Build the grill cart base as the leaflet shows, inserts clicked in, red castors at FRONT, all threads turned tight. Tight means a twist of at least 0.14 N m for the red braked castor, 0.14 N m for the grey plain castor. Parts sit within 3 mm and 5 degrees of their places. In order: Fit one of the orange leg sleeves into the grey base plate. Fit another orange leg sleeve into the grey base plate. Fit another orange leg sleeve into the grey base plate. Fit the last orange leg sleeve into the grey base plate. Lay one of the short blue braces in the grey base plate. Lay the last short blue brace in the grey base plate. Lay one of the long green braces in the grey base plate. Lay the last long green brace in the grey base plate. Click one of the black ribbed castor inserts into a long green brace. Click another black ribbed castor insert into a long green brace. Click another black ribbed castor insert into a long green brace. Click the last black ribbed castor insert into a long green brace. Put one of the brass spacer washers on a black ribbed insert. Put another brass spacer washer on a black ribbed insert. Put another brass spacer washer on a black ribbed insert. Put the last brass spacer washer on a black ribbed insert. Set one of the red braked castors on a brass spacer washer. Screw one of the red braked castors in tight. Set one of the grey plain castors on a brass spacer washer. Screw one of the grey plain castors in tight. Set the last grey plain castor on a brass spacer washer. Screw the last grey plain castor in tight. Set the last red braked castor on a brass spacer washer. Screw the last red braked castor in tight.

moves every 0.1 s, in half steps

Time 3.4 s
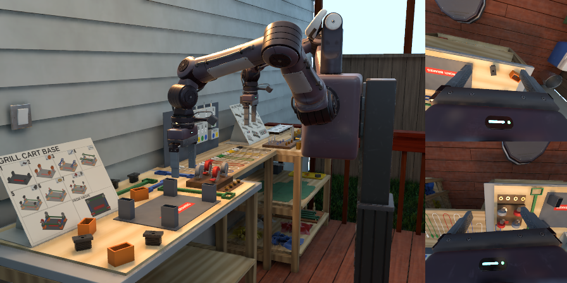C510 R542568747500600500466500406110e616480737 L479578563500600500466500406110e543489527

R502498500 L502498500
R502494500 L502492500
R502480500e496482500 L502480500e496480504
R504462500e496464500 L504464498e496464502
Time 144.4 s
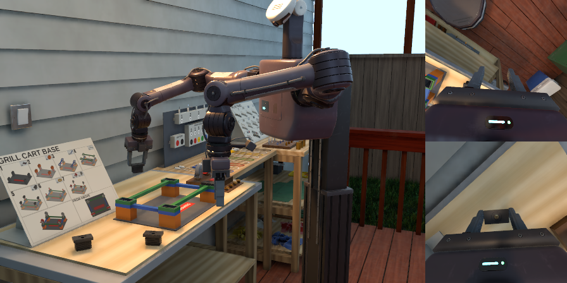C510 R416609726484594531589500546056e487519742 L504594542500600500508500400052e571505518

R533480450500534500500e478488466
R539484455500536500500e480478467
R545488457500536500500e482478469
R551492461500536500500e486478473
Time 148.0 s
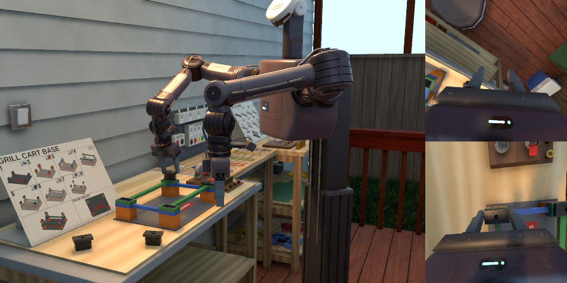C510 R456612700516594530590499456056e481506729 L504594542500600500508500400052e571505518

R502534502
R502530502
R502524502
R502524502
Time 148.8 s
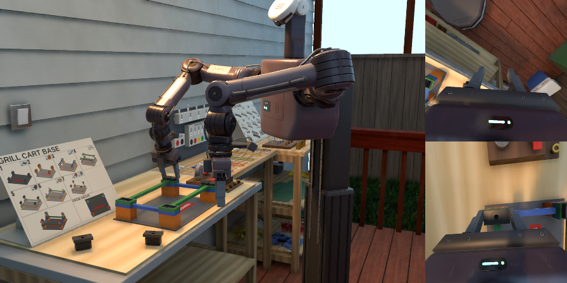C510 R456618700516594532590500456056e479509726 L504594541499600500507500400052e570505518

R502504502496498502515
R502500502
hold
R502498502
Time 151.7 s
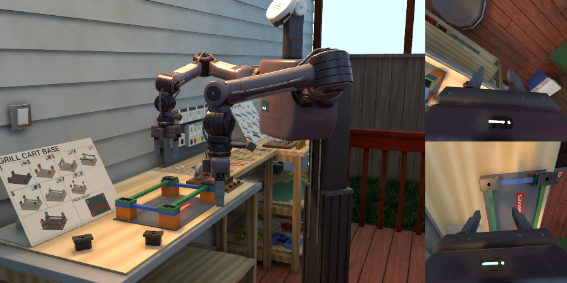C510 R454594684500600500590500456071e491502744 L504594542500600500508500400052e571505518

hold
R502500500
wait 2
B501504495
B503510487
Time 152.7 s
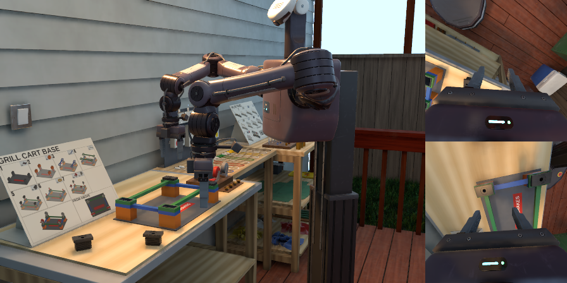C510 R458594685500600500585500447071e501502740 L494594539500600500497500400052e558505508

B514542445
B515547438
B517551432
B519555428
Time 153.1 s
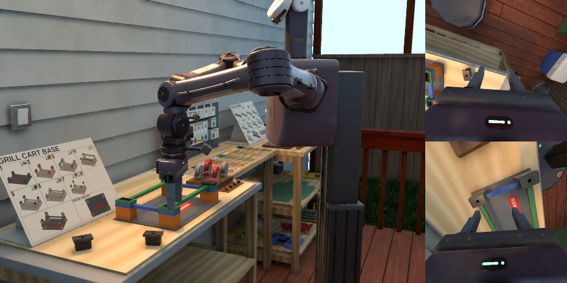C510 R468594687500600500572500430071e520502732 L471594536500600500476500403052e531505494

B519557425
B520559423
B521559422
B521559421
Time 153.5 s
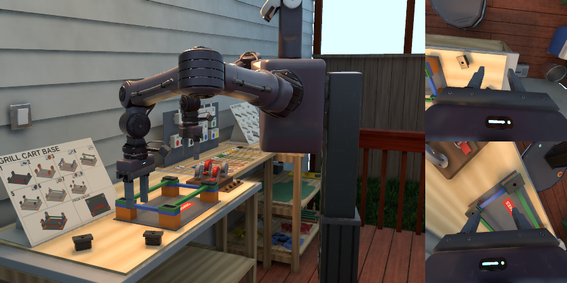C510 R478594685500600500555500417071e540502717 L449594537500600500456500410052e494505483

B520559422
B519557424
B518554429
B517551433
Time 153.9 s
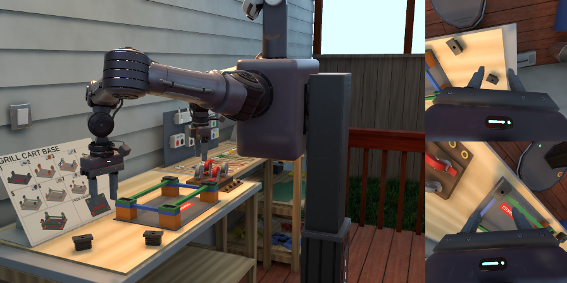C510 R488594681500600500534500406071e556502698 L425594544500600500436500423052e457505481

B515547438
B514542444
B512537452
B509531459
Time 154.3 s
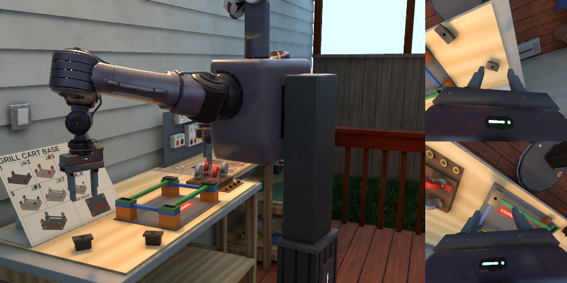C510 R495594677500600500516500401071e565502682 L407594554500600500423500437052e429505485

B507525468
B505518477
B503510486
hold
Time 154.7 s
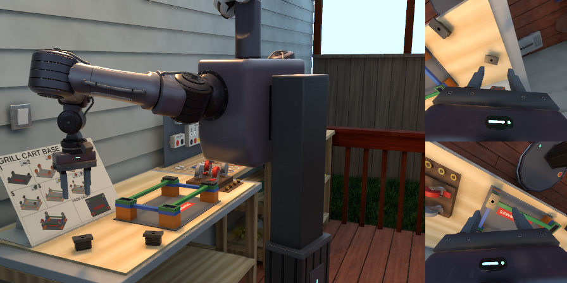C510 R497594675500600500509500400071e568502674 L402594558500600500419500442052e417505489

hold
hold
hold
hold
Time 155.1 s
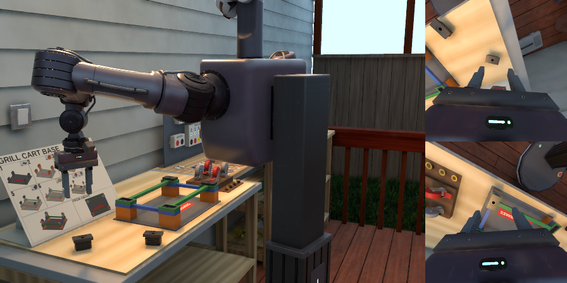C510 R498594676500600500509500400071e568502674 L403594559500600500419500442052e417505489

hold
hold
hold
hold
hold
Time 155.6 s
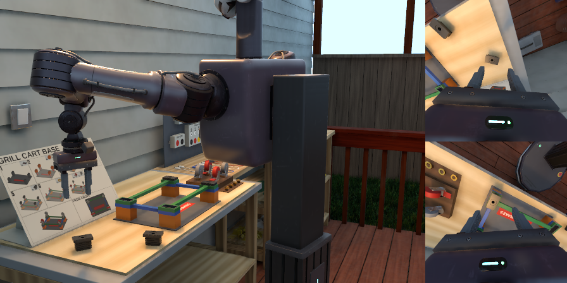C510 R498594675500600500509500400071e568502674 L402594559500600500419500442052e417505489

hold
L502498500
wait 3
L501516508500506500529
L501538516500510500500
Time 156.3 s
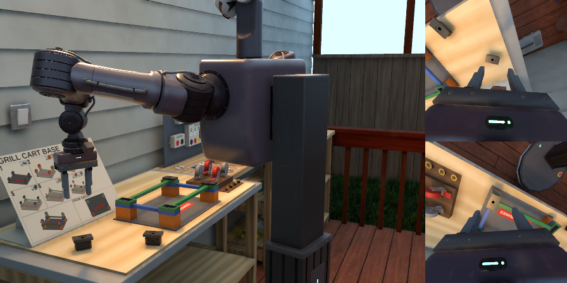C510 R498594675500600500509500400071e568502674 L402595560500600500418500443052e416505490

L499564522500514500500
L496582524500516500500
L499590518500512500500e485524549
L501588512500508500500e487528545
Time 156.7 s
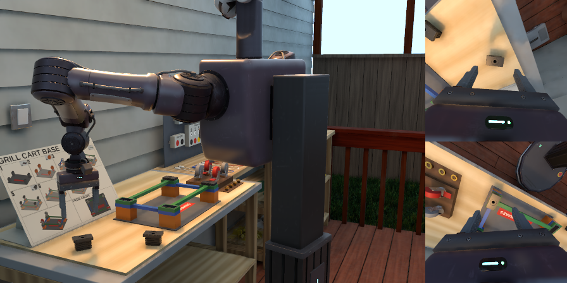C510 R497594676500600500509500400071e568503674 L402613565501600500412500452081e413510500

L502568504e490536525
L502546500e493536508
L502526498
L500514498
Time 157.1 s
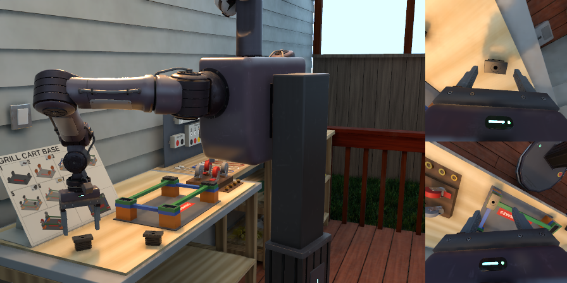C510 R498594675500600500509500400071e568502674 L402624565501600500412500453081e412516503

hold
hold
hold
hold
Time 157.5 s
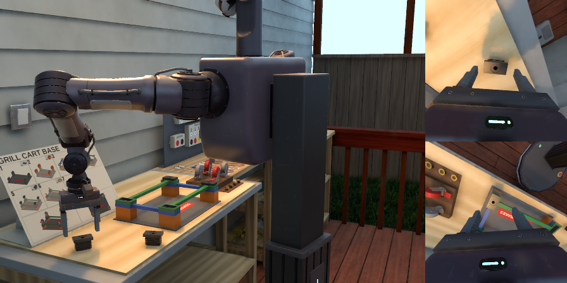C510 R498594675500600500509500400071e568502674 L401625566500600500412500453081e412517503

L504508498502502502500
L506518498
L504520498
L502514500500500500467
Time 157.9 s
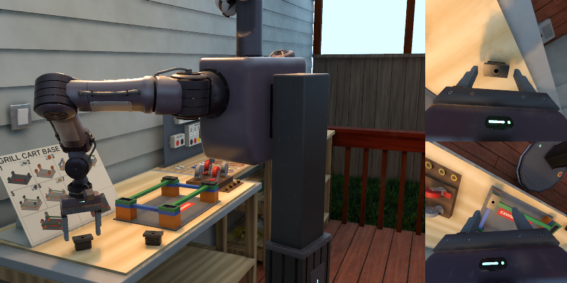C510 R498594675500600500509500400071e568502674 L402628566500600500411500454081e412518503

hold
L500502498
hold
hold
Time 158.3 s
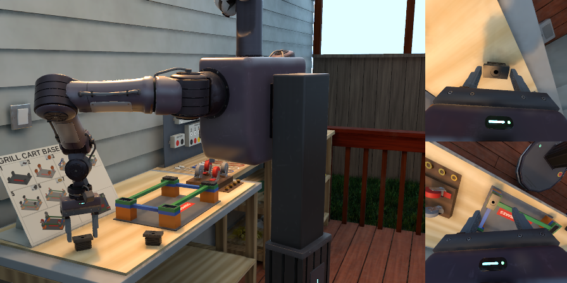C510 R498594675500600500509500400071e568502674 L402629566500600500411500454064e411519504

hold
L502498500
hold
hold
hold
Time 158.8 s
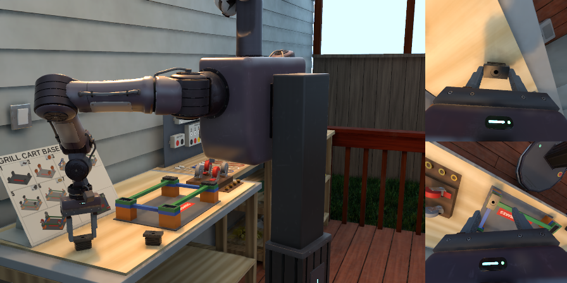C510 R498594675500600500509500400071e568502674 L402629566500600500411500454056e411519504

L504476500500502500500
L510452505500504500500
L531442520500514500500
L554442536500524500500
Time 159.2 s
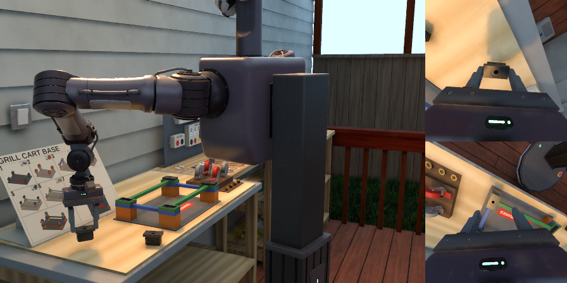C510 R497594675500600500509500400071e568502674 L403623567500600500410500456056e412516503

L565444546500530500500e497470542
L569448551500532500500
L573452551498532500500
L575458551498534498500
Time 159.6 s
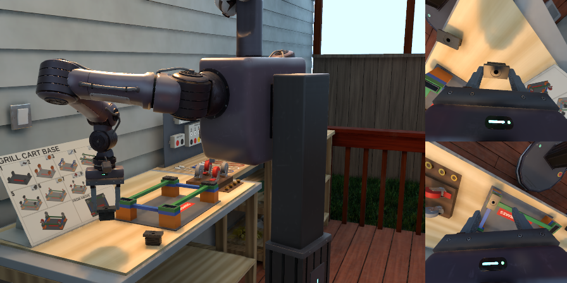C510 R498594676500600500509500400071e568502674 L420610579499600500402499482056e411510512

L575466553500534498500
L575474553500534500500e507482573
L578482555500534500500e511484579
L578490557500534500500e515494581
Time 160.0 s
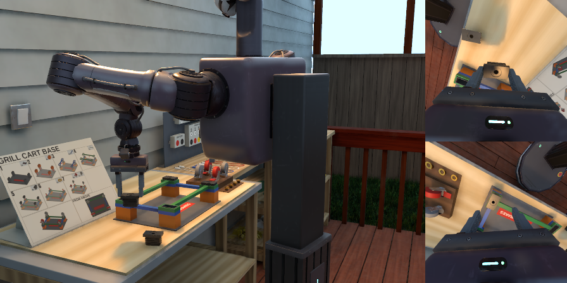C510 R498594675500600500509500400071e568502674 L434604590500600500400500505056e413506528

L580502558500532498500e522504588
L580510556500532498500e528508588
L577512553502532500500e533506582
L571512549502530500500
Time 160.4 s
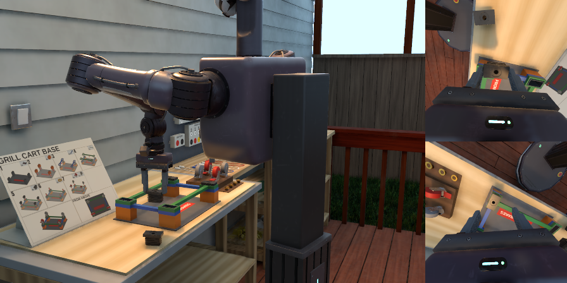C510 R498594676500600500509500400071e568502674 L454605605500600500406500533056e419507547

L550512533502522500500
L529512518502512500500
L514510507500506500500
L506504502
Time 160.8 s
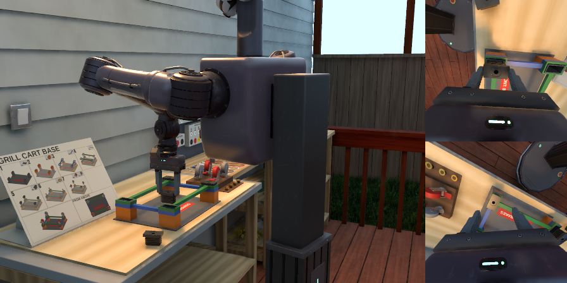C510 R498594676500600500509500400071e568502674 L462608610500600500410500544056e423509556

hold
L502500498
hold
hold
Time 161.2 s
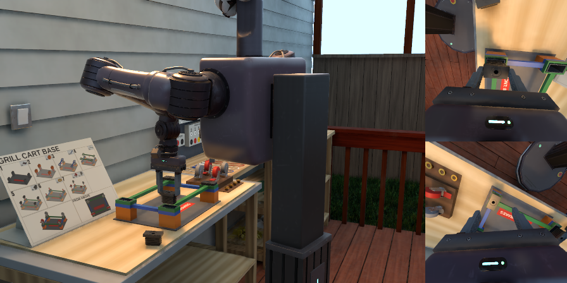C510 R498594676500600500509500400071e568502674 L463608611500600500410500544056e424509556

hold
hold
L498498496
L496498494
hold
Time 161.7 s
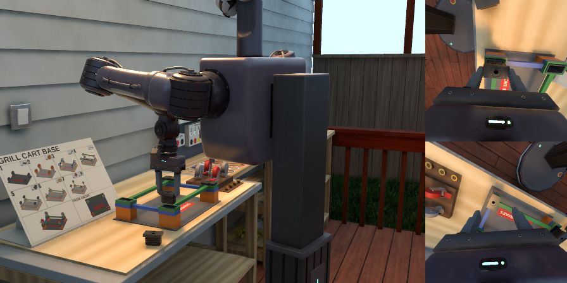C510 R498594676500600500509500400071e568502674 L462608611500600500410500544056e423509556

hold
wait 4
L504502498502500498500
L506504496
L504508496
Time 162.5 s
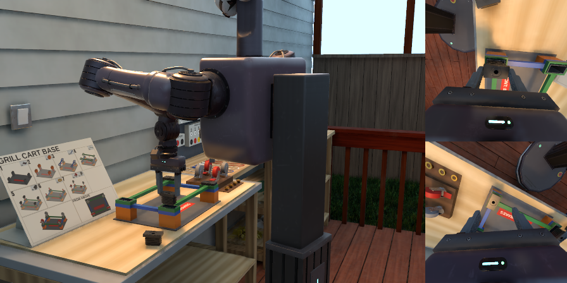C510 R498594676500600500509500400071e568502674 L463609611501600500410500544056e423509556

L502512498
L500516498
L500522496
L500528496
